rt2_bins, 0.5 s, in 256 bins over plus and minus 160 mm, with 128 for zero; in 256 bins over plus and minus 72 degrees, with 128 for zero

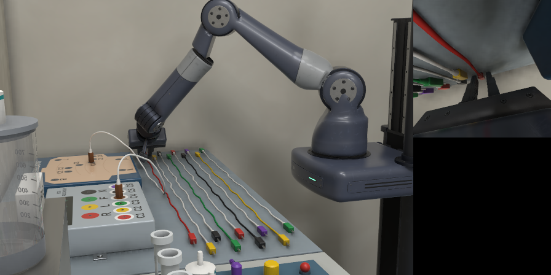R 535 -377 875, 0 -79 -62, 100 0 0, 21. Base. Camera 718 1205 1237, -23 -95 -20, -97 24 -2

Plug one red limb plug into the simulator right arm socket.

0 128 128 129 128 128 128 255 128 128 128
